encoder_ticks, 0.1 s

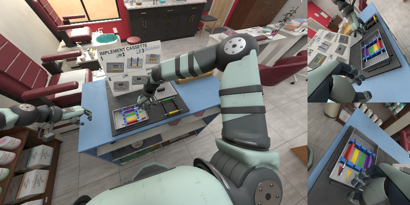R joints 126 18 45 104 32 -22 -72, 459 -69 83, -11 -30 -95, 30 90 -32, 14, tips 12 26 105, 20 52 106, 6 52 106, -8 34 55. L joints 163 42 -1 124 4 -21 -77, 425 241 143, 0 0 -100, -58 82 0, 22, tips 12 -22 105, 20 -57 105, 6 -57 106, -8 -34 55. Torso joints 751. Base. Camera 125 -18 595, 57 -16 -81, -26 -96 0
3484,2253,2561,3234,2408,1801,1228,14,12,26,105,20,52,106,6,52,106,-8,34,55,3905,2531,2032,3462,2098,1810,1168,22,12,-22,105,20,-57,105,6,-57,106,-8,-34,55,751,0,0,2048

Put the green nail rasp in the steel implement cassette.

3486,2270,2515,3190,2376,1695,976,14,12,25,105,20,52,106,6,52,106,-8,34,55,3905,2531,2032,3462,2098,1810,1168,23,12,-22,105,20,-57,105,6,-57,106,-8,-34,54,751,0,0,2048
